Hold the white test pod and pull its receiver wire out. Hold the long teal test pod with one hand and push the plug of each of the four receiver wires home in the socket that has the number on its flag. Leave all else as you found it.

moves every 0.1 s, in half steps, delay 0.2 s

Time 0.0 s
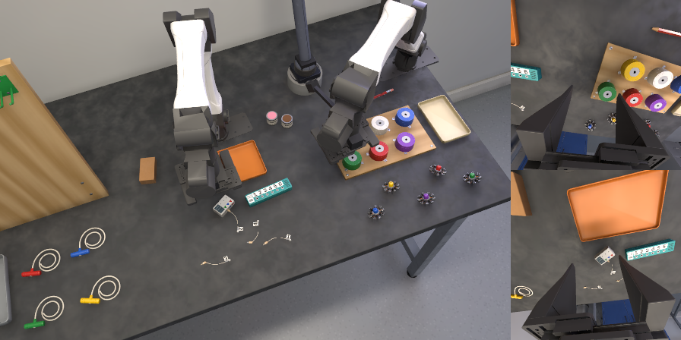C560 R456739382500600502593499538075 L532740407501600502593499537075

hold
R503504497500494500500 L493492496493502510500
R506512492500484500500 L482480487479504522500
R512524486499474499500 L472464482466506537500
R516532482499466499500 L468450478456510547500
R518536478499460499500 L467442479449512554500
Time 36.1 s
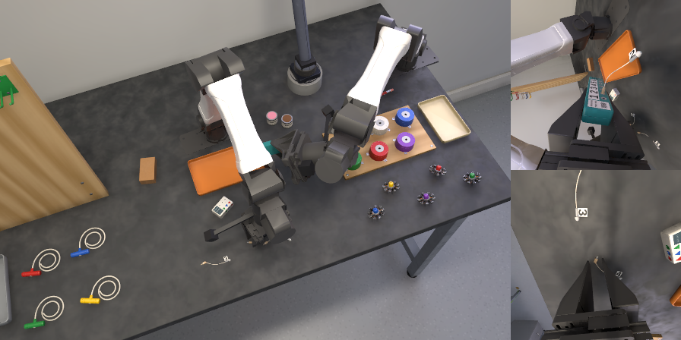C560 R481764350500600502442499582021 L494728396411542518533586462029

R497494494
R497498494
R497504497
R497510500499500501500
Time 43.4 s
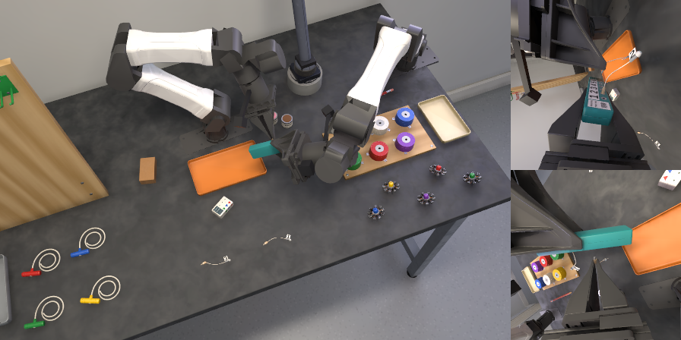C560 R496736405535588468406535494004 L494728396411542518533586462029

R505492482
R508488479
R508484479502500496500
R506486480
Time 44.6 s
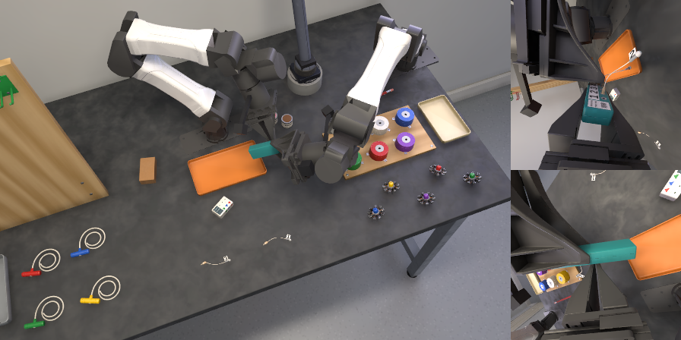C560 R497734400535589470406535495004 L494728395411542518533586462029

R499490487493504498500 L498498513506504500500
R498490483490506498500 L499500517508504500500
R498486480489508500500 L499504523510504499500
R494486479487508501500 L501512521511504498500
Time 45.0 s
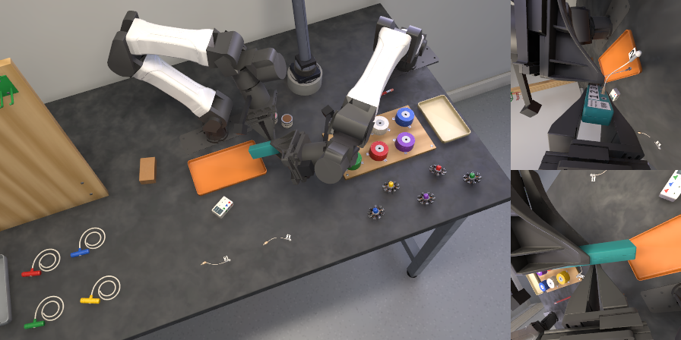C560 R497734400535588469407535495004 L493728396411542519533586462029

R491480476486510500500 L505516520513502493500
R491478473484510501500 L506520521
R488476470483512499500 L508522526517502492500
R487470463479514498500 L504522537522504491500
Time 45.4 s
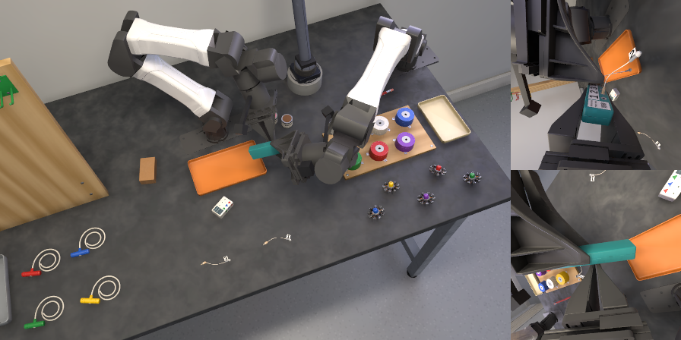C560 R496734399535589469406535495004 L494729395411542518533586462029

R487464454475516496500 L501518551527508491500
R486454444469518496500 L501516568536512491500
R485446434463522493500 L499512586544516492500
R484436427459528492500 L498512603553518489500
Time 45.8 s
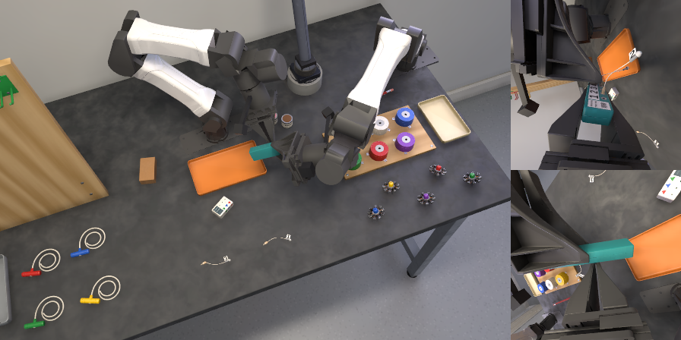C560 R496734399534588468406534495004 L494729396411542518533586462029

R483430420455532490500 L496512616560520488500
R483428420 L498514620
L499516619561520486500
R483428423454530491500
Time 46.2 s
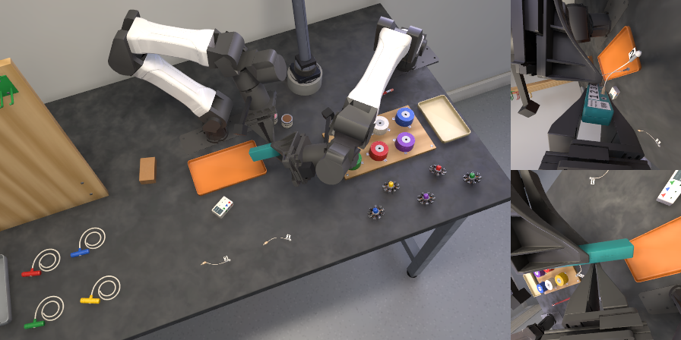C560 R496734398534588467406534495004 L493729396411541519532587461029

hold
hold
hold
hold
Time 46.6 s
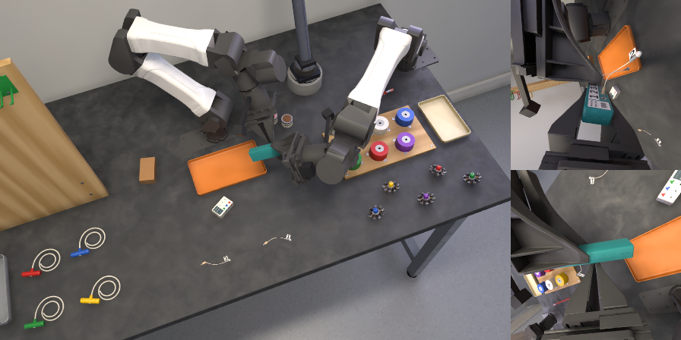C560 R496734398534588468406535495004 L493729395411541518532586461029

R485438432459526492500 L497512605554518488500
R488450443466522493500 L497510588546516490500
R492460453473518495500 L495506573536514494500
R494472464480512497500 L495498559527512497500
R498482474486508497500 L494492547520510501500
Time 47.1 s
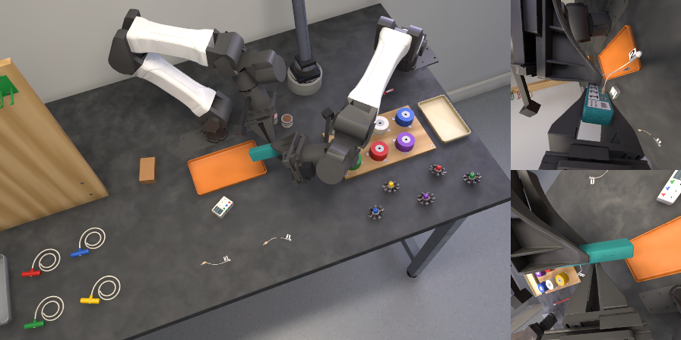C560 R496734398535588468406535495004 L493729395411541518532586461029

R499492484492506500500 L495484538516510502500
R500494486493506498500 L495480538513510505500
R500492486 L493474539
R501492483 L493476542514512506500
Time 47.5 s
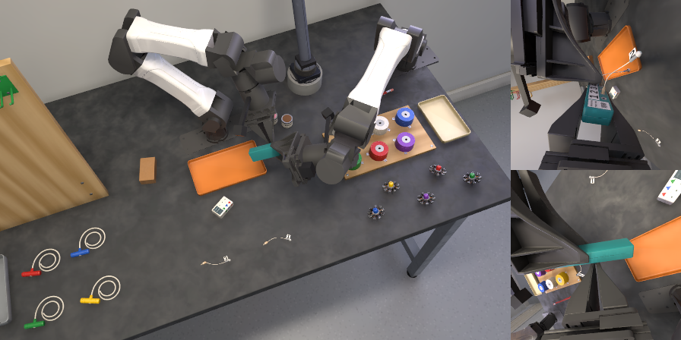C560 R496734399534589470406534495004 L493728395410541517532586461029

R499488479489508500500 L491478546517512503500
R495476469482510498500 L494484555523514501500
R494468459475514496500 L494492563528514498500
R492458447469520496500 L493502575538514494500
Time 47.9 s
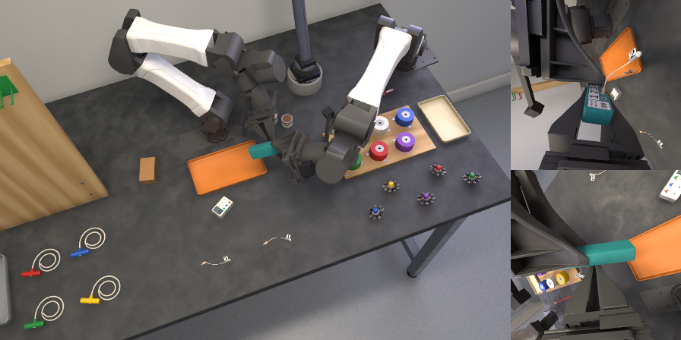C560 R496735399535589470406535495004 L493728396410540518531587461029

R488448437462524495500 L494510585544516492500
R484436427456528494500 L495516597553518489500
R481430419451530494500 L497520607558518486500
R481428419451532494500 L496520610560518485500
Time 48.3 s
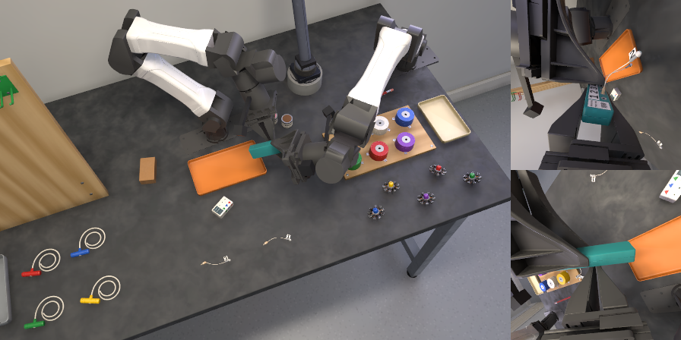C560 R496734399536588469407536495004 L493728396411541520531587462029

hold
hold
hold
hold
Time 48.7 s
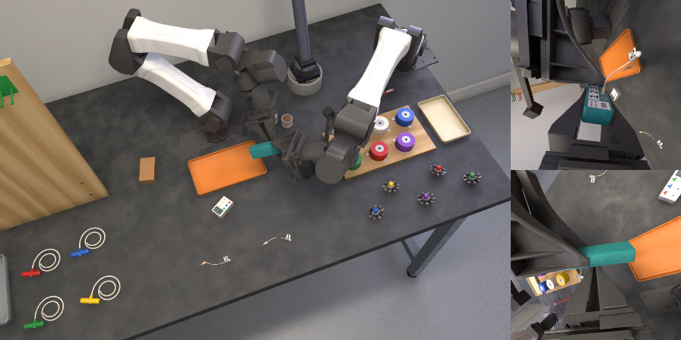C560 R496734398535588468406535496004 L493728397411541520531587461029

R478428421445526497500
R477430423441524498500
R475434427442530497500 L498520606558518486500
R474436431445538494500 L498520603556516486500
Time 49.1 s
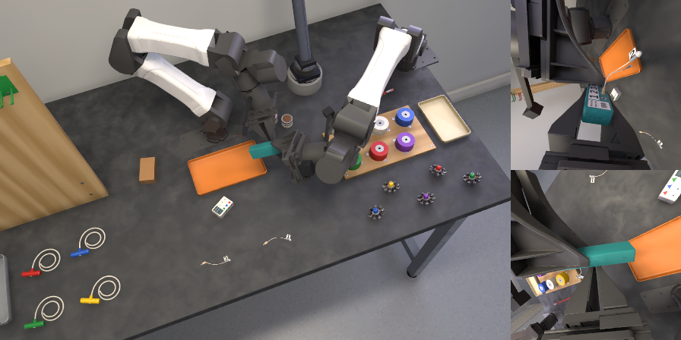C560 R496734398535588468406535495004 L493728396411541520531587461029

R475434427452542490500 L497520607559516484500
R477432423459540489500 L496522610561518484500
R477430420459532492500
R477428420453526494500
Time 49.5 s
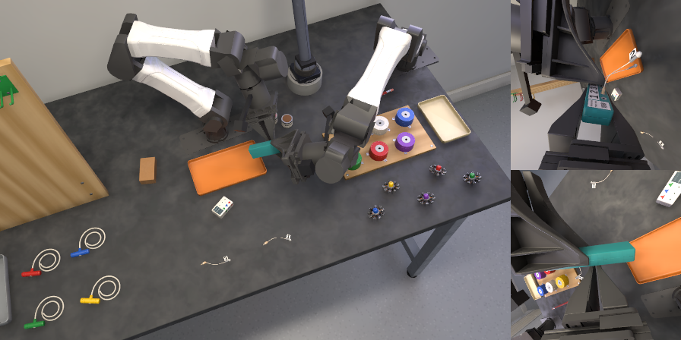C560 R496734398534586463406535496004 L493728397411541520531587461029

hold
hold
R477428423451530494500
hold
